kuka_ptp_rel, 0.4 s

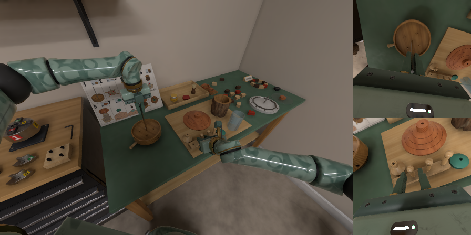R joints 68 35 -94 111 31 -63 -93, 520 -46 65, 67 37 -64, 48 -87 0, 31. L joints 107 44 -104 90 -113 100 55, 531 257 189, 0 0 -100, 65 -76 1, 8. Torso joints 334. Base. Camera 149 15 554, 71 13 -70, 18 -98 0

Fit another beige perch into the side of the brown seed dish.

R: PTP_REL {A1 -0.41, A2 -1.35, A3 -0.21, A4 -2.81, A5 -0.94, A6 1.79, A7 -0.56}
L: GRIP(0.0)
